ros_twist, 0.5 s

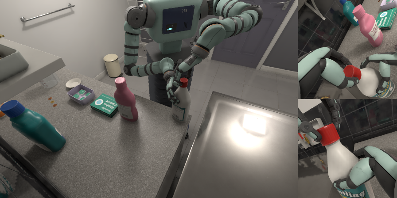R 473 -132 169, 79 49 -38, 53 -85 0, 59, tips 13 6 105, 17 77 107, 3 78 106. L 472 -140 264, 0 0 -100, -30 95 0, 28, tips 13 -16 104, 17 -56 105, 3 -57 105. Camera 892 -381 644, -68 14 -72, 26 96 -6

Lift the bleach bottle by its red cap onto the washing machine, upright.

right_twist: {linear: {x: 0.000, y: 0.000, z: 0.000}, angular: {x: 0.00, y: 0.00, z: 0.00}}
right_gripper: {position: 0.045}
right_thumb: {thumb_x: -0.002, thumb_y: -0.007, thumb_z: 0.003}
right_index: {index_x: 0.000, index_y: 0.003, index_z: 0.001}
right_middle: {middle_x: 0.000, middle_y: 0.005, middle_z: 0.002}
left_twist: {linear: {x: 0.000, y: 0.000, z: 0.000}, angular: {x: 0.00, y: 0.00, z: 0.00}}
left_gripper: {position: 0.013}
left_thumb: {thumb_x: 0.000, thumb_y: -0.009, thumb_z: -0.003}
left_index: {index_x: 0.001, index_y: 0.005, index_z: -0.002}
left_middle: {middle_x: 0.000, middle_y: 0.002, middle_z: 0.000}
